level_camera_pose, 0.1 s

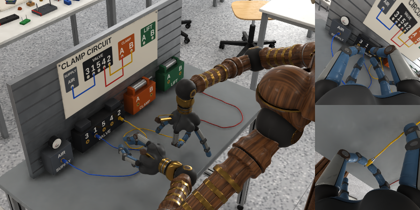R 112 1242 1357, 0 100 2, 56 -1 83, 8, tips 0 -13 162, 128 0 171, 0 14 161, -125 0 173. L -115 1138 1229, -77 5 63, 7 -98 16, 30, tips 0 25 179, 24 0 179, 0 -25 179, -25 0 179. Base. Camera 1286, 0 61 79, 100 0 0
R528810589500600502556499583008t500500500i500500500m500500500r500500500 L471785557423505563507402516030t500500500i500500500m500500500r500500500 B500500500

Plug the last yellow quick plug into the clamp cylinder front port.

R527805592502599511537489592000t500504498i492500505m500494496r507500503 Li501500500m500499501
